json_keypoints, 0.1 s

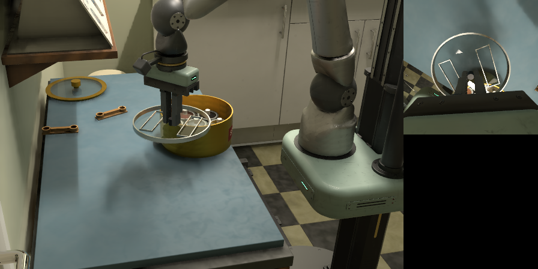R 480 116 961, 0 1 -100, 71 -71 0, 13. Base. Camera 638 1080 1452, -20 -86 -48, -98 22 2
{"arm": {"points": [479.8, 115.0, 1080.8, 468.2, 127.6, 960.9, 491.6, 104.1, 960.7]}, "base": [0.0, 0.0, 0.000]}

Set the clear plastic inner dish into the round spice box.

{"arm": {"points": [450.6, 75.7, 1085.8, 441.8, 81.5, 965.8, 458.0, 69.8, 965.8]}}
